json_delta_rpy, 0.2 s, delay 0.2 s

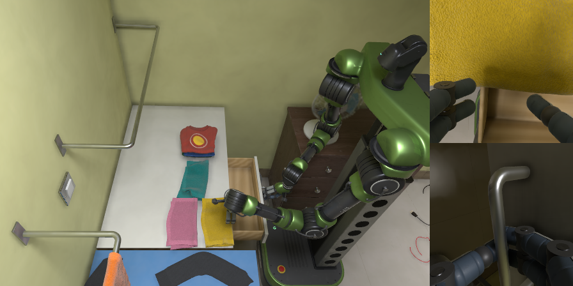R 293 -96 692, 68 0 -73, 73 -1 68, 0, tips 0 -2 142, 12 2 143, -12 2 143. L 513 101 859, 0 0 -100, 0 -100 0, 50, tips 0 34 145, 12 -33 147, -12 -33 146. Base. Camera 649 785 2075, -5 -68 -73, -100 2 5

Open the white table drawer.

{"right": {"position": {"x": 0.1, "y": -0.4, "z": -0.1}, "thumb": {"thumb_x": 0.0, "thumb_y": -5.5, "thumb_z": 1.9}, "index": {"index_x": 0.0, "index_y": 4.7, "index_z": 1.3}, "middle": {"middle_x": 0.0, "middle_y": 4.5, "middle_z": 1.2}}, "left": {"position": {"x": 0.2, "y": -0.5, "z": -0.1}, "grip": 0.40}, "base": {"forward": 0.1, "left": 0.4, "turn_left": 0.0}}
